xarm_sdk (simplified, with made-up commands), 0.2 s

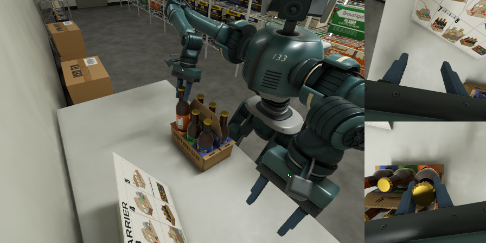R 392 -126 1048, 28 16 -95, 27 -96 -8, 31. L 506 392 1121, 31 2 -95, 11 -99 2, 61. Base. Camera 743 464 1507, -39 -65 -65, -86 51 1
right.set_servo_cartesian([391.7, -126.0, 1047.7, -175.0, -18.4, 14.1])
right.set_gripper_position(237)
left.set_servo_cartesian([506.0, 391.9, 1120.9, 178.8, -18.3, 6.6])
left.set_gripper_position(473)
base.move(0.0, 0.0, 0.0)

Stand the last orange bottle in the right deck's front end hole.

right.set_servo_cartesian([389.4, -113.9, 1026.2, -178.5, -17.5, 15.2])
right.set_gripper_position(155)
left.set_servo_cartesian([505.7, 391.8, 1121.2, 178.8, -18.3, 6.6])
base.move(0.0, -0.1, 0.0)
